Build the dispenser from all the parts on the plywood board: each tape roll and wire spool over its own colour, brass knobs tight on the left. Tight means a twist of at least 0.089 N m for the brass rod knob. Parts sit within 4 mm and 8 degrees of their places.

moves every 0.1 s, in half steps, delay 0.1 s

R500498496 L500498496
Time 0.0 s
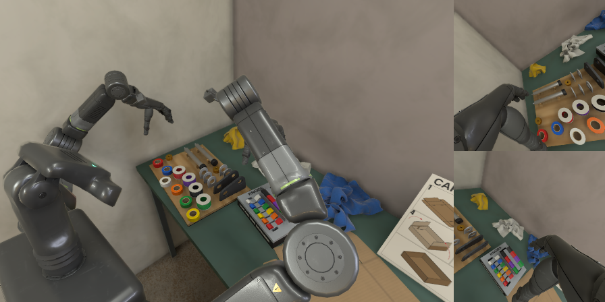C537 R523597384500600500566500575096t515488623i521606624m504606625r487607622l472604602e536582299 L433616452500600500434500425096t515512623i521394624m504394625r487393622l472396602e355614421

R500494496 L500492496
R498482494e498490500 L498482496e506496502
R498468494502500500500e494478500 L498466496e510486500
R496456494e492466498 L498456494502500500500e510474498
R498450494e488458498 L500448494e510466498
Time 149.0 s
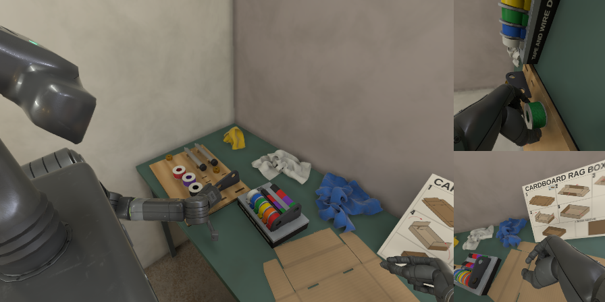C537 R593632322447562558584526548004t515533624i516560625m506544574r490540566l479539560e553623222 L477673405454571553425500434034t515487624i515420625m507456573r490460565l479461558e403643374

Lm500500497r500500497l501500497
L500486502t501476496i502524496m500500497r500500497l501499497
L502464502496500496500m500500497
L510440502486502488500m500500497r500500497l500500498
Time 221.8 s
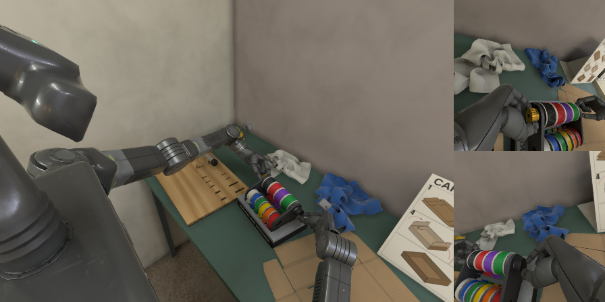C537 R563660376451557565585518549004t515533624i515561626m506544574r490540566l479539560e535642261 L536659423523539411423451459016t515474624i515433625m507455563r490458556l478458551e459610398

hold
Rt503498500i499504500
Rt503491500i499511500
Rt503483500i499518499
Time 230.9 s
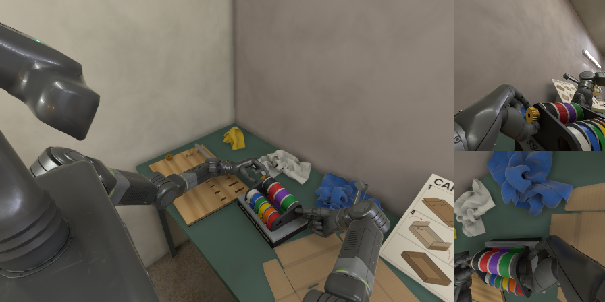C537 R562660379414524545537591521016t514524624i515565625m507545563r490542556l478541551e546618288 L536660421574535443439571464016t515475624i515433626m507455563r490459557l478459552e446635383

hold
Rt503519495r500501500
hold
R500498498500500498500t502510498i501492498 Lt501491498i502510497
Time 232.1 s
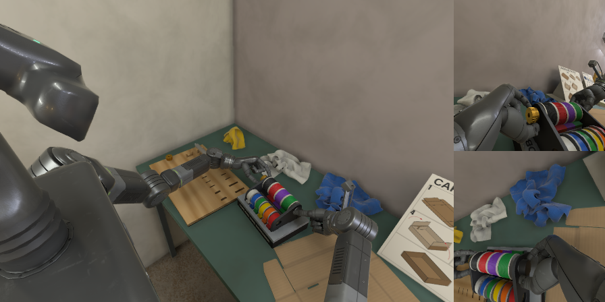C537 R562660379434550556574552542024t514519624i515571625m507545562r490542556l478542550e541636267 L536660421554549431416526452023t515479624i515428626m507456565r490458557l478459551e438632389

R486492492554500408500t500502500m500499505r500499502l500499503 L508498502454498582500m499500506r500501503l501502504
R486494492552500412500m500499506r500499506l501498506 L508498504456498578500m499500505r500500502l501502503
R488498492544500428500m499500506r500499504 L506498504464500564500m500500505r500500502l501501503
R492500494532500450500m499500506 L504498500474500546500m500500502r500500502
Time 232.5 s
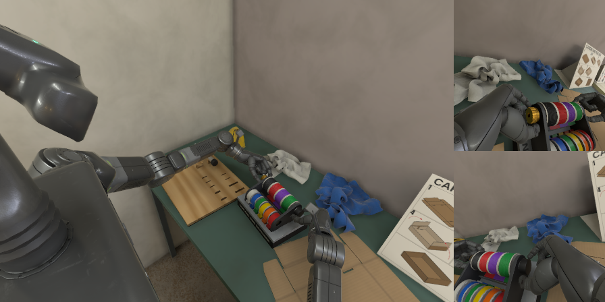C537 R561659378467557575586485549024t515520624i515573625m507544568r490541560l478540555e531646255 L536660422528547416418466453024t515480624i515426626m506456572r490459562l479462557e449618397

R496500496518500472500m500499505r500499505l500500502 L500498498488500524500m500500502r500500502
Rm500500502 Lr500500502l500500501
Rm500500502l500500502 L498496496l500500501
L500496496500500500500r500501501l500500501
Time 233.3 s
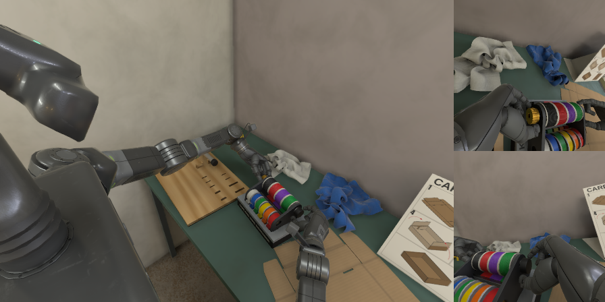C537 R561659378476554581581466547023t515520624i515573625m506543574r490540566l478539560e528647253 L537660422521544413425450457023t515480624i515427626m506456574r490460566l479461559e455613398

hold
Rt500505500i500495500 Lt500495500i500507499
Rt500504500i500499500 Lt500501500i500507500
Ri501495499 Lt501496499i501507498
Rt501509498i501489498m500500498r500501498l500500498 Lt501488497i502512496m500500497r500500497l500499498
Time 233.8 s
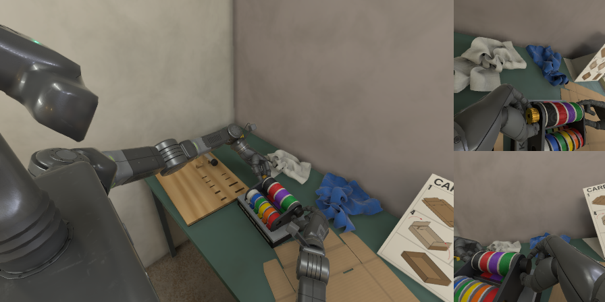C537 R561659378476554581581466547017t515525625i515570626m506543574r490540566l479539559e528647253 L537660422522544413425450457018t515478625i515433626m506456574r490460566l479461559e455613398

Rt501515496i502483496m500500497r500500497 Lt502481495i503517494l501500497
Rt502517495i502483495m500500497l501500497 L498496498m500500497r500500497l501499497
R502496498492500516500t502518495i503482495m500500497r500500497 L498496498508500486500m500500497r500500497l501499497
R504496500480500536500t501517495i502483495m500500497r500500497l501500498 L496494496518500468500t501483496m500500497r500500497
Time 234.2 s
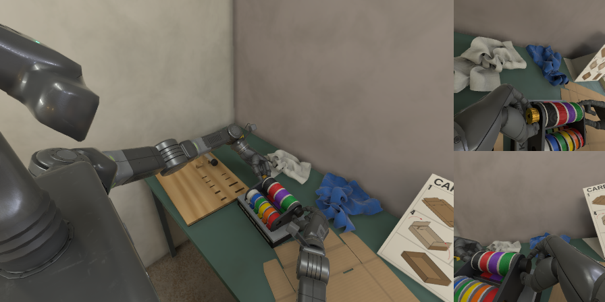C537 R561660378476554581582466547015t515526624i515568625m506544571r490540563l479539557e528647254 L537660422522544413425450457016t515476624i515434625m506456571r490460563l479461556e453614398

R508496502464500560500t501511497i501488497m500500497r500500497l500500498 L492494494530500446500m500500497r500500497l500500498
R510498504454500578500t501508498i501492498m500500497r500500497l500500498 L492494494540500430500m500500497r500500497l500500498
R512500504448500590500t501510498i501491498m500500497l500500498 L490496494546500420500
R510504504446500592500t501513498i501490498m500500497r499501498l500501498 L490496494546500418500i502518495m500500497r500499497l500499498
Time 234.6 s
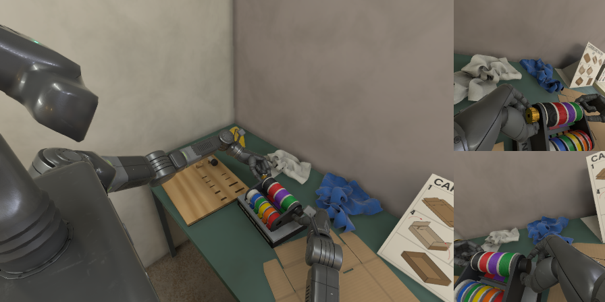C537 R561660379452556567586515549016t515524624i516567625m506544567r491540559l479539554e538640262 L536660421539550423413492451016t515476624i515434625m506456567r490460559l479460553e439628392

R510504502448500588500t502516496i501489497m500500497r499501498l500501498 L492498492544500420500
R508506502450500584500t502518496i501488497m500501498 L492500494542500426500m500500497
R508506500456500574500t503521494i502486496m500501498r500501499l500501499 L492502494538498434500m500499498r499499499l500499499
R506506500464500562500l500501499 L494502494532500444500
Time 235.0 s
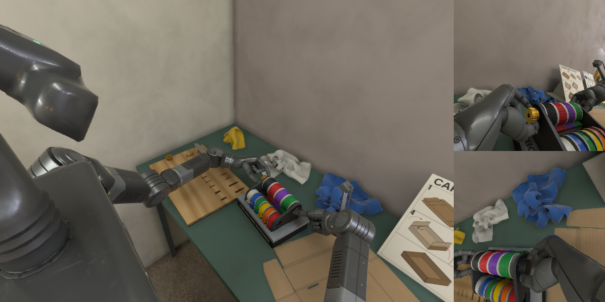C537 R562660379423539550559574534016t514524625i515566625m506544564r490541557l479541552e545627279 L536660421564544437424549457016t515475624i515433626m507456564r490459557l478459552e441636383

R504504498474500546500t503520495i502486496r500501499 L496500494524500458500
R502502498486500524500r500501499 Li503519494m500500499r500498499
R502500496494500508500
hold
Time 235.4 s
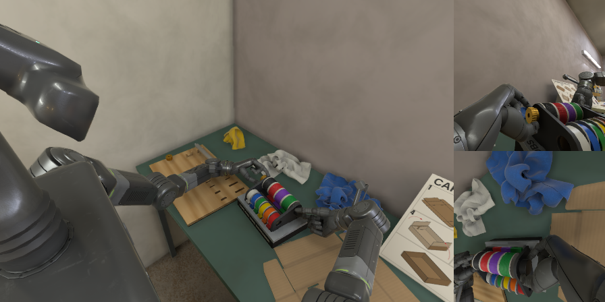C537 R562660379414524545536591521016t514524625i515566625m506545563r490542556l478541551e546618288 L536660421574535443439571464016t515475624i515433626m507455563r490457556l478458551e446635383

hold
hold
Rt503517496i502488497r500501500 Lt500487497i502516495
R502498498504500494500t502507499i501495499 L498498498498500504500t500495499i501507499
R500496496512500478500t500499500i500501500r500499500 L500496498490500520500t500501500i500499500
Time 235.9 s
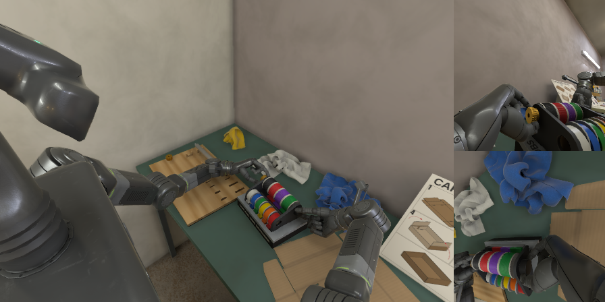C537 R562660379414524545537591521016t514524625i515566625m506545563r490542556l478541551e546618288 L536660421574535443439570464016t515475624i515433626m507455562r490457556l478458551e446635383

R500494496524500458500t500499500r500499500 L502496498480500536500t500501500i500499500e464508506
R496492494536500438500t500499500i500502500e490570414 L504494498470500554500t500502500i500499500
R494492494544500424500t500499500i500502500 L506494500462500566500t500502500i500498500
R490492492550500416500t499497500i500504500 L506494502456500574500t500504500i500496500m500500501
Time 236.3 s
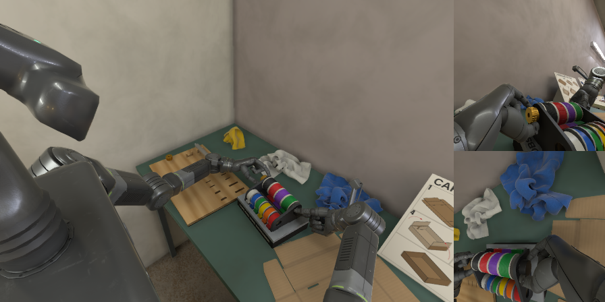C537 R562660379425542551562570535020t514521625i515568625m506545563r490542556l478541551e544630273 L536660421563545436423545456019t515477624i514431626m507455562r490457556l478458551e438635386

R488492492554500410500t499497499 L508496502454500580500i500494499m500501505r500500503l500500503
R486494492554500410500 L508496504454498580500t500501500i500497499m500502507r500502506l501502505
R486496492554500410500t501500500i500502500m500499505r500500503l500499501 L508498504454498580500m500502508r500503507l500501503
R488496492548500420500t501501500m500498507r500499504l501498505 L506498504460498570500m500500506r500501504l501502505
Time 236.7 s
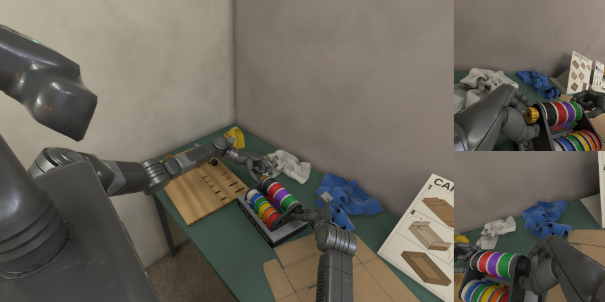C537 R561660379455558568586509549025t514518624i515571625m506545563r490542556l478541551e535643258 L536660421537549421414486451024t515480624i515426625m507457568r490458560l478459555e443623396

R490498492536500438500t501502500m500498508r500499508l500499504 L504498500470500554500m500499504r500500502
R494498496522500464500i500501500m500500506l500499503 L502498498482500532500m500499503r500500502
R496500496m500501504l500500502 Lr500500502l500500502
R498498498504500496500m500501503r500500502 L498496498500500504500
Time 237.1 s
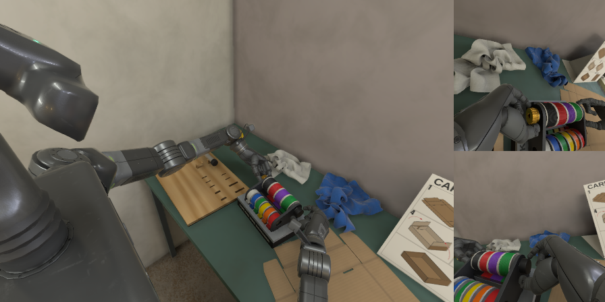C537 R561659378476554580582467547023t515520624i515573625m506543572r490540564l478540556e528647254 L537660422522543412425450457023t515479624i515426625m507457574r490459564l479461558e455613398

Rl500500502 Lr500501501
Lr500501501
Rt501504500i500496500l501499502 L500498496t500496500i501504500
hold
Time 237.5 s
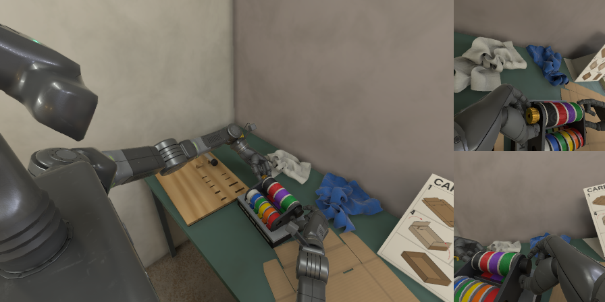C537 R560659378476554581581466547023t515521624i515573625m506543574r490540566l478539558e528647253 L536660422522544413425450456022t515479624i515427625m507457574r490460566l478461560e454613398

Rt500504500i500496500 Lt500496500i500504500
Rt500504500i500496500l500500501 Lt500501500i500504500
Rt500504500i500495500
Rt500504500i500501500 Li500504500
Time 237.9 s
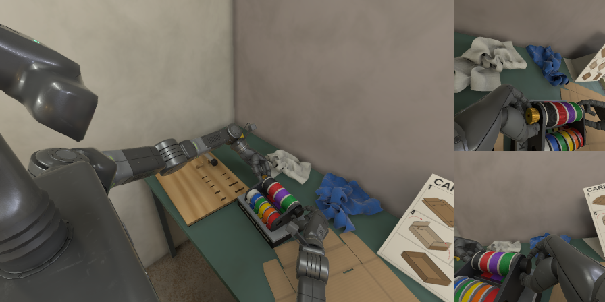C537 R560659378476554581581466547017t515525624i515569626m506543574r490540566l479539560e528647253 L536660422522544413425450456019t515478624i515432625m507457574r490460566l479461560e454613398

Rt500504499i500495499 Li500504500
Rt501510497i502488497m500500497r500500497l500501498 Lt500499500i500501500
Rt501516495i502482495l501500497 Lt501492499i501506499m500500499r500500499l500500499
Rm500500497l501500497 Lt501487498i502511497m500500497r500500497l501500497
R502496498496500508500t501516496i502483495m500500497r500500497l501501497 L498496496504500492500t501491498i501508498
R504496500484500528500m500500497l501500497 L498496496514500476500t501490498i501510497m500500497r500500497
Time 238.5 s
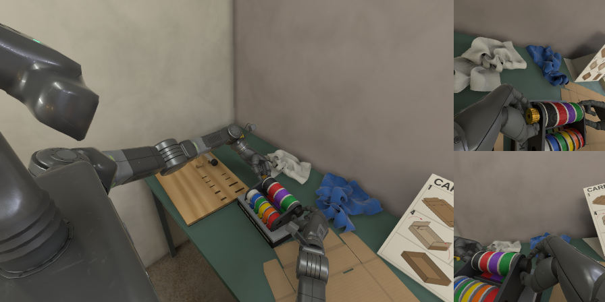C537 R560659379476554581582466547015t515526624i515568625m507543571r491540563l479539557e528647254 L536660422522544413425450456017t515476624i516434625m507456572r490460564l479461558e453614398

R508498500470500550500m500500497r500500497l500500498 L496494494526500456500t501490498m500500497r500500497l501500498
R510498502458500572500m500500497r499500497l500500498 L494494494536500436500t500489498m500500497l501500498
R512502504450500586500 L490494494542500424500t501487497i502512497m500500497r500500497l500500498
R512504504446500592500m500500497r500501498l500501498 L490496494546500418500t501486497i502514496m500500497l500500498
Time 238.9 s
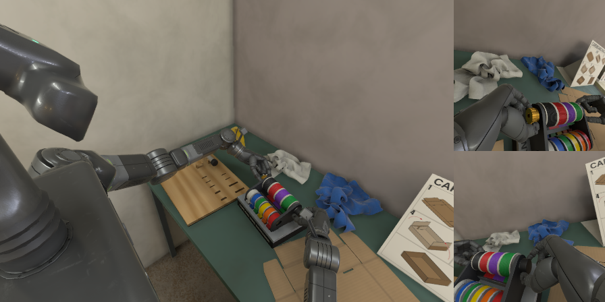C537 R561659379455557569587508549015t515525624i515567625m507544567r490540559l479540554e538640261 L536660421537550421414486451016t515476624i515433625m507456569r490460561l479461555e440627393

R510506504448500590500 L492498494546500420500t501485496i502516495m500500497r500499497l500500498
R510506502450500584500i502486496m500500497r500501498l500501498 L492500494542500426500t501484496i502518494m500500497l500499498
R508508500452500580500 L492500492540500430500i503518495m500500497l500499498
R506506500460500568500 L494500494534500440500m500499498r499499498
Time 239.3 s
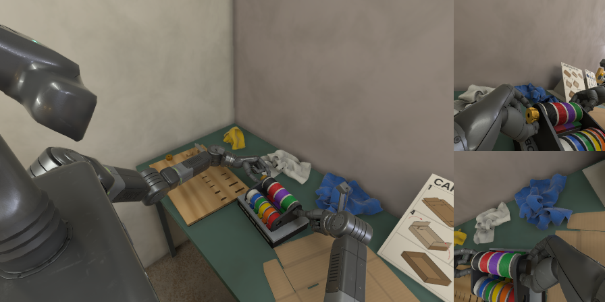C537 R562660379425541552563569536016t514524624i516565625m507544564r490541557l479541552e545627278 L536660421562545436422544455015t515475624i515433625m507456565r490459558l479460553e440636384

R504506498468500554500t503519495i502487496m500502499r499502499l500501499 L496500494528500450500
R502502498480500532500 L498498494518500470500
Lm500499499r500498499l500499499
R500500496498500502500 L498496496
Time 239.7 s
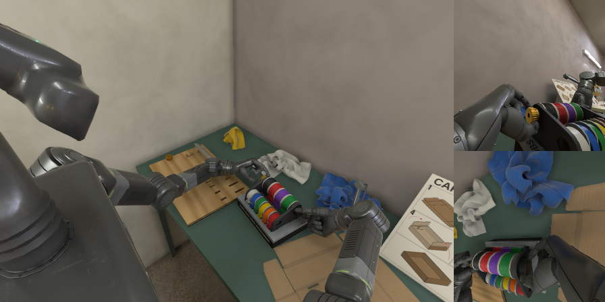C537 R562660379414524545537591521017t514524624i516566625m507545562r490543556l478542551e547617288 L536660421574535443439571464016t515475624i516433625m507455563r490459556l478459552e446635383

hold
hold
hold
Rt502511498i500493498 Lt501491498i501510497
R500498498504500494500t500501500i500499500 L498498498498500506500t500499500i500501500
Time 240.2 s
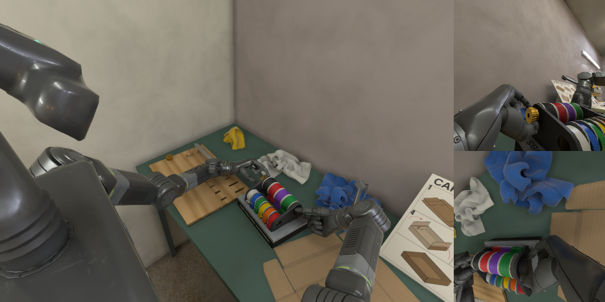C537 R562660379414524545537591521017t514524624i516566625m507545562r490543556l478542551e546617288 L536660421574535443439571464016t515475624i516433625m507455562r490457556l478459551e446635383

R500496498512500478500t500499500i500501500 L500496498490500520500t500501500i500499500
R498494496524500458500t500499500i500502500 L502496498480500536500t500502500i500499500e464506508
R496492494536500438500t500499500i500502500 L504494498468500554500t500502500i500498500
R492492492544500424500t500499500i500503500e484574404 L506494500462500566500t500502500i500498500
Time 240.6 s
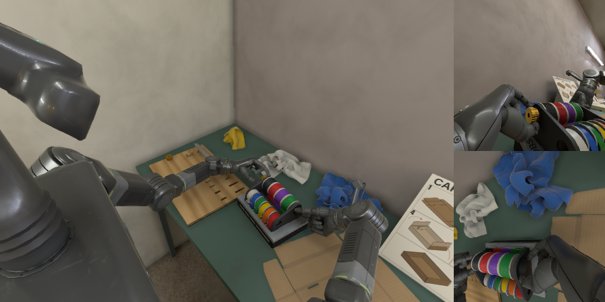C537 R562660379420535548553580530021t515521625i516567625m507545562r490543556l478542551e545627278 L536660421568542439428556459020t515477624i515431626m507455562r490457556l478459551e440636384

R490492492550500416500t500498499e476570402 L506494502458500574500t500502500i500497500
R488492492552500412500 L508496502454500578500
R486492492554500408500 L508496504452498582500i500498500m500501505r500502504l500501504
R486494492556500408500t500500501i500502500m500499505r500498504l500498504 L508500504454498582500m500502507l500501503
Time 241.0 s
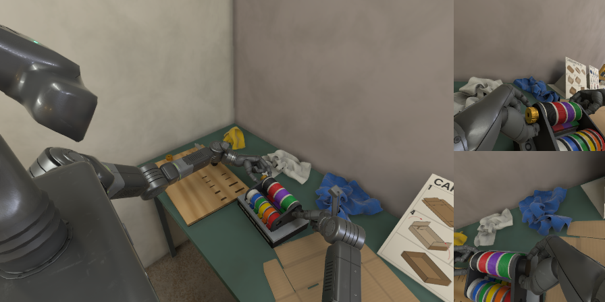C537 R561660379447556563584526548024t514519624i516570625m507545562r490543556l478542551e539639261 L536660421543550425413502451023t515479624i515428626m507455563r490457556l478459551e440627394

R486496492548500422500t500501500m500499506r500499504l500499503 L506498504462500570500m500502507r500502507l501502505
R490498492536500440500i499503500m500500506r500498507l501498506 L504498502470500554500m499500506l500500503
R494498496522500464500m500500506l501499503 L502496498482500532500m499500505r500500504l500500503
R498498496510500484500m500499505r500500504 Lr500500502l500500503
